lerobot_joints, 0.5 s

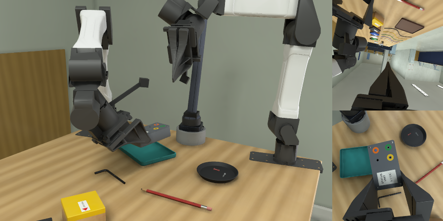R joints 25 20 99 75 59 54, 263 -72 898, -40 38 -83, 56 82 11, 59. L joints 74 -4 92 58 148 52, 274 19 1061, 90 -4 -44, 4 100 -1, 0. Camera 952 222 1178, -91 -30 -27, -32 95 2
{"right_j1.pos": 25.3, "right_j2.pos": 19.9, "right_j3.pos": 99.1, "right_j4.pos": 74.5, "right_j5.pos": 58.7, "right_j6.pos": 54.2, "right_grip.pos": 79, "left_j1.pos": 73.6, "left_j2.pos": -4.0, "left_j3.pos": 92.2, "left_j4.pos": 57.9, "left_j5.pos": 148.3, "left_j6.pos": 52.2, "left_grip.pos": 0}

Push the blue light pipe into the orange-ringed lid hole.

{"right_j1.pos": 31.8, "right_j2.pos": 18.0, "right_j3.pos": 102.4, "right_j4.pos": 75.8, "right_j5.pos": 64.0, "right_j6.pos": 45.2, "right_grip.pos": 74, "left_j1.pos": 65.7, "left_j2.pos": -5.5, "left_j3.pos": 85.3, "left_j4.pos": 59.6, "left_j5.pos": 145.0, "left_j6.pos": 62.8, "left_grip.pos": 0}
